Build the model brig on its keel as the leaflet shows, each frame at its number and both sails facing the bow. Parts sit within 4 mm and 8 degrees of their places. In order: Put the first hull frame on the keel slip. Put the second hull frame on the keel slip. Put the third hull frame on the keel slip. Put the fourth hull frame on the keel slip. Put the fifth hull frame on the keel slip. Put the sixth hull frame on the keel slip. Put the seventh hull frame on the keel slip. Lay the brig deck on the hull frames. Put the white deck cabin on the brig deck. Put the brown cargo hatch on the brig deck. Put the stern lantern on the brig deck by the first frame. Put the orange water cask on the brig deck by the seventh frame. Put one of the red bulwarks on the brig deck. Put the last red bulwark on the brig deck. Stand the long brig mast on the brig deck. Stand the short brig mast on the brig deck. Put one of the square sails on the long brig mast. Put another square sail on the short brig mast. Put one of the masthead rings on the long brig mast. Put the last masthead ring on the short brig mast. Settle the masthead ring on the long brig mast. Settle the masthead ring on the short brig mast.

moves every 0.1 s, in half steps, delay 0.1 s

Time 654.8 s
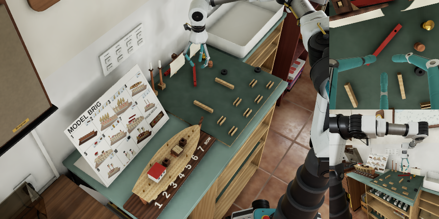C550 R525802571502600500598498519038t500475699i522513699m478512700e610704562

R539524631500480504500
R535522614500484504500
R529518593502488502500
R520512562502492502500
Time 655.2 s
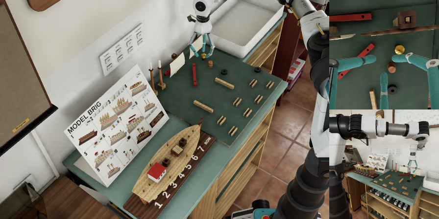C550 R532807595500600499595500530038t500475699i522513699m478512700e610705562

R511504533
hold
R504496500
hold
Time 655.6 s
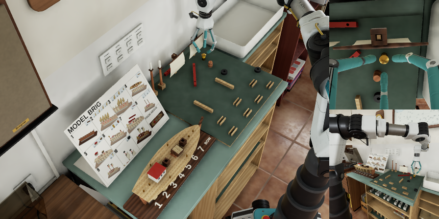C550 R533808601500600499594501533038t500475699i522513699m478512700e609705562

hold
R497494472t500497500i503502500m497502500
R491490445t500492500i507504500m493504500
R483486408t500493500
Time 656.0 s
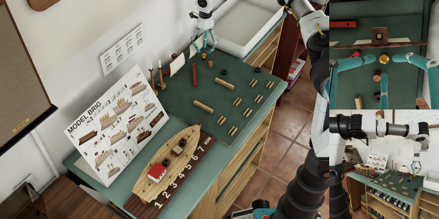C550 R533808599500600500595501533042t500473699i524514699m477513700e610705562

R479482383
R475478367
R474476361
R474474359
